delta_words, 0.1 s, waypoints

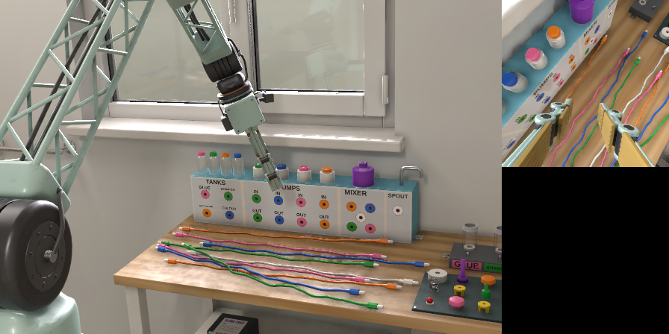R 26 553 1703, 34 94 8, 11 4 -99, 48. Camera 761, -2 29 96, 100 6 0

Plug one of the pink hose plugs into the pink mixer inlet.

R right 10 down 28 away 20 tipaway 3 cw 8 tipleft 3
